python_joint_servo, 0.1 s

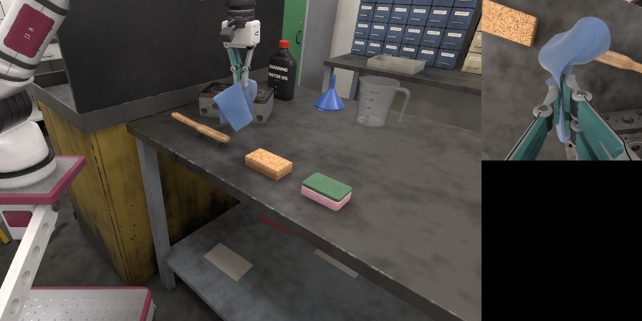R joints 100 37 32 65 -19 81 -43, 402 -604 1054, 1 -3 -100, 46 89 -2, 2. Torso joints 316. Camera -402 -585 1281, 86 -2 -50, -2 -100 1
arm.servo_j([1.748, 0.643, 0.565, 1.140, -0.330, 1.408, -0.756])
arm.gripper.move(0.002)
torso.move(0.316)

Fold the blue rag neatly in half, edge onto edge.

arm.servo_j([1.763, 0.581, 0.537, 1.233, -0.287, 1.384, -0.625])
arm.gripper.move(0.005)
